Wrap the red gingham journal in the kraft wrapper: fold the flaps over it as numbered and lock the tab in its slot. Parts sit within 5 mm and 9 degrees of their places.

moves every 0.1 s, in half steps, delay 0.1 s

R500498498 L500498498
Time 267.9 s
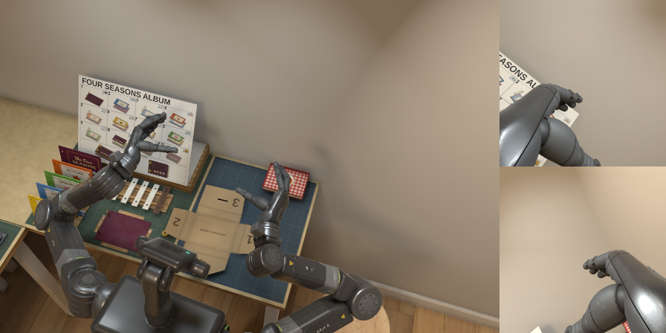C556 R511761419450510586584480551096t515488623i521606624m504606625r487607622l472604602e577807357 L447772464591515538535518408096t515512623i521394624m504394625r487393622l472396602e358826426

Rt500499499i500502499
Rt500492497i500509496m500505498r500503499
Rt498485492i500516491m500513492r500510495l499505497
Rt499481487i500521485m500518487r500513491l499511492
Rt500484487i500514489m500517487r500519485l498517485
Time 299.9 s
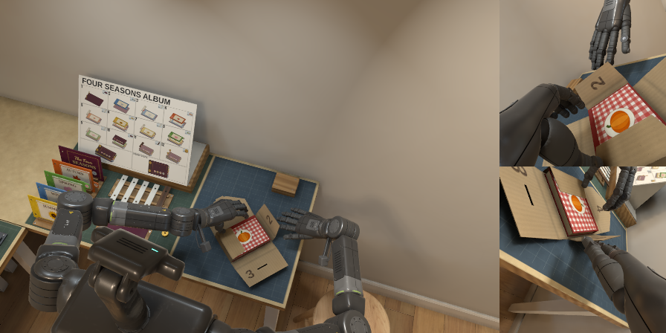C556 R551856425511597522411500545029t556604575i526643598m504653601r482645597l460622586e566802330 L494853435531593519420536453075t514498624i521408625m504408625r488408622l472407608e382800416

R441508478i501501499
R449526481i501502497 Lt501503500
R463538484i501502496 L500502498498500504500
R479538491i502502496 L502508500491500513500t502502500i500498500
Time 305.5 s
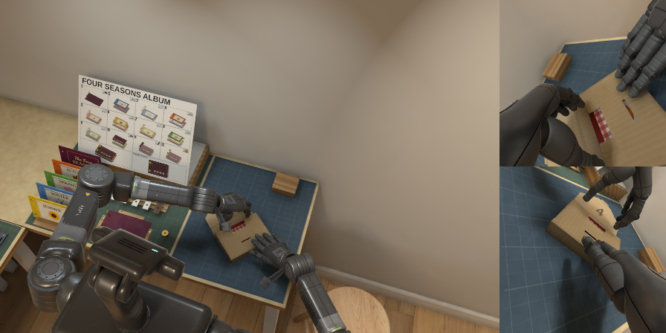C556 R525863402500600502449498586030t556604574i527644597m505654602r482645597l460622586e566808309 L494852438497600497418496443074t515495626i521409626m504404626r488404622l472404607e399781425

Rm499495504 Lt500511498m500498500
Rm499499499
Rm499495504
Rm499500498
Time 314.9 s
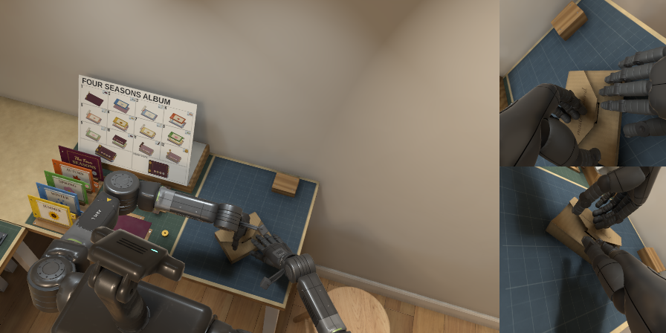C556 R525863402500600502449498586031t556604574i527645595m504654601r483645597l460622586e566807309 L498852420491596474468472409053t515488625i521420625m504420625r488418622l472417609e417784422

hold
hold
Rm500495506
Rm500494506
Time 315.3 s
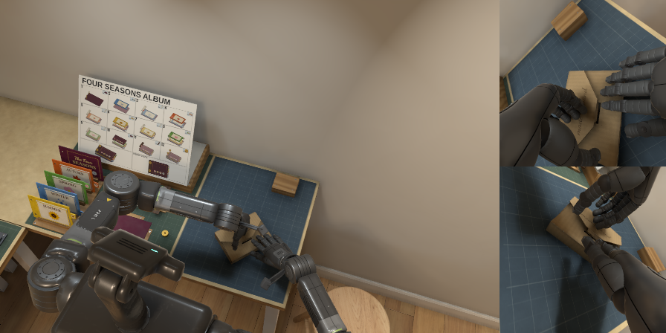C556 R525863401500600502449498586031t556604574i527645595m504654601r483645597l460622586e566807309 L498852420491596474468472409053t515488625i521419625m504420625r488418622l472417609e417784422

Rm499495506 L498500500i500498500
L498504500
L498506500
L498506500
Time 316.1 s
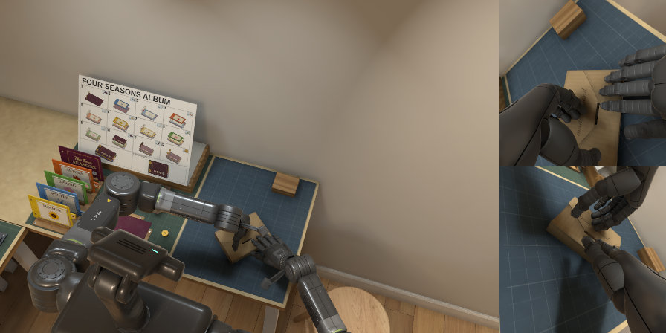C556 R525863401500600502449498586030t556604574i527645595m504653602r483645597l460622586e566807309 L498854420491596474468473409053t515488625i521419625m504420625r488418622l472417609e417785421

L496502500
L496494498
L496486498i500499501
L498480500
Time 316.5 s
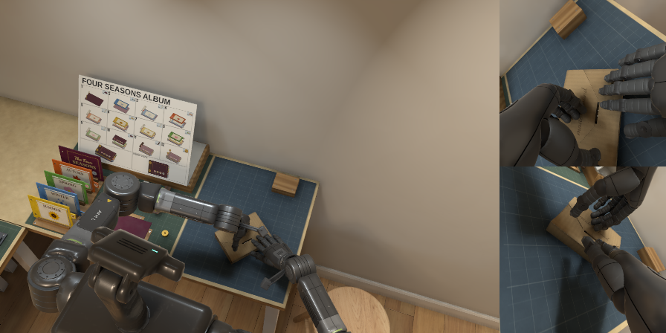C556 R525863401500600502449498586030t556604574i527645595m504653602r483645597l460622586e566807309 L498853420491596474468473409054t515488625i521418625m504420625r488418622l472417609e417785421

L498480500i500501500e502486504
Le502486504
hold
L498498500
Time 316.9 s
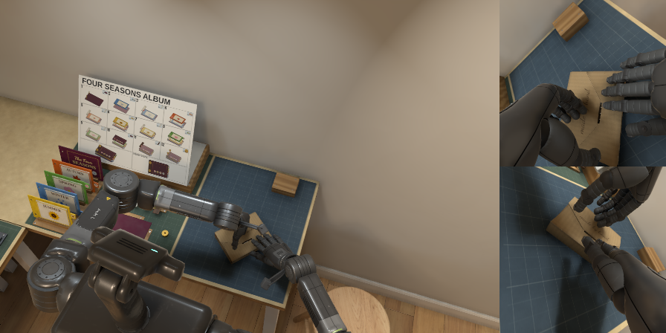C556 R525863401500600502449498586030t556604574i527645595m504653602r483645597l460622586e566807309 L498851420491596474468472409053t515488625i521419626m504420625r488418622l472417609e417783422

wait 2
R500490494 L496486496t500503500i500497500m500496500r500497500l500497500
R505476488 L495472490t500508500i500492500m500491500r500492500l500492499
R509458479 L491456477t500513500i500487500m500487500r500487500l500489497
R514444469m500502499 L486446465
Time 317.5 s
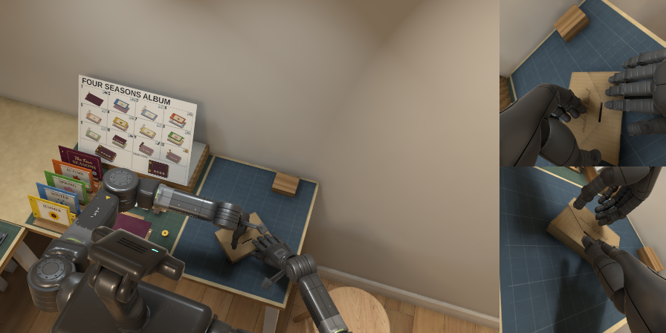C556 R526860400500600501449500586028t556604574i527645595m504649606r483645597l460622586e568804307 L497847419491596474468473409065t515493625i521413626m504413625r488413622l472411609e416781423

R525438453m500504496 L481440449
R532440442m500503496 L476440436l500498500
R532446442m500500499 L474448434
R527452448m500499500 L477454443e504480504
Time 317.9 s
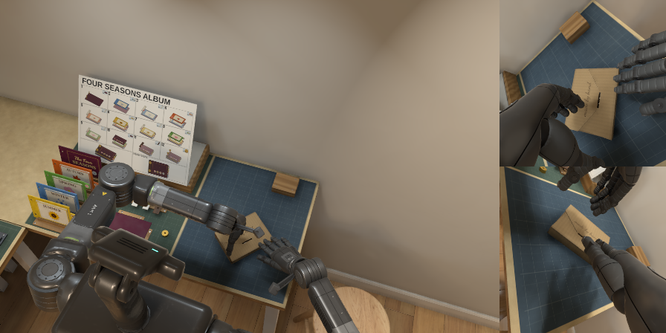C556 R532848389501600501449500586029t556604574i527645595m504650606r483645597l460622586e575791296 L493835407491596474468473409080t515501625i521405626m504406625r488405622l472404606e415777424

R520466461m500503496 L485466457e506482502
R514478475 L488478471
R505488490 L493488488
R500496498m500504495
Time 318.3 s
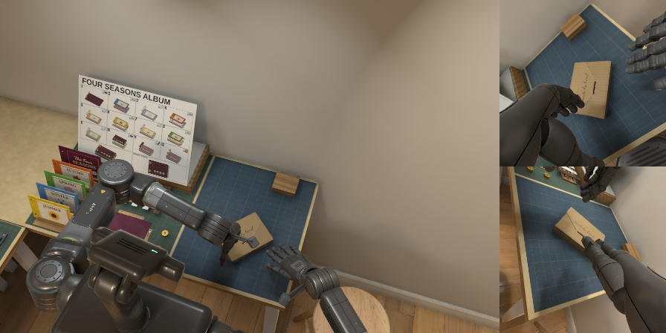C556 R537841382500600501449500586029t556604574i527645595m504649607r483645597l460622586e577781290 L490828399491596474468473409081t515501625i521405626m504406625r488405622l472404607e415774425

R498498500
hold
hold
R498498500
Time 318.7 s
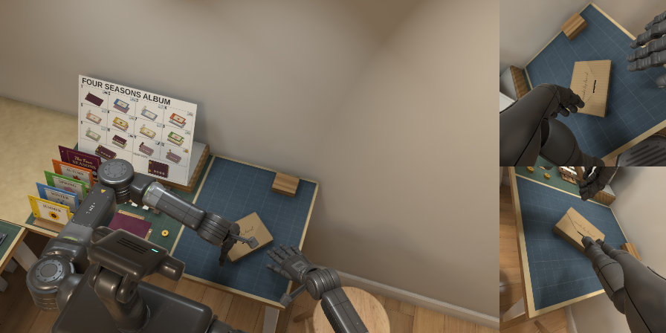C556 R537841382500600501449500586029t556604574i527645595m504650606r483645597l460622586e577781290 L490828399491596474468473409081t515501625i521405626m504406625r488405622l472404607e416774425

hold
hold
hold
hold
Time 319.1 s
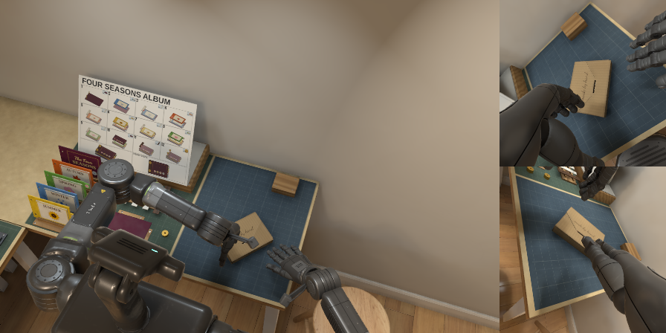C556 R537841382500600500449500586029t556604574i527645595m504650606r483645597l460622586e577781290 L490828399491596474468472409081t515501625i521405626m504406625r488405622l472404607e416774425

hold
hold
hold
hold
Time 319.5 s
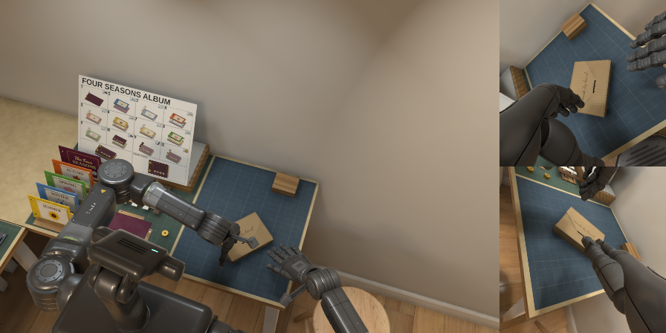C556 R537841382500600500449500586029t556604574i527645595m504650606r483645597l460622586e577781290 L490828399491596474468472409081t515501625i521405626m504406625r488405622l472404607e416774425

done
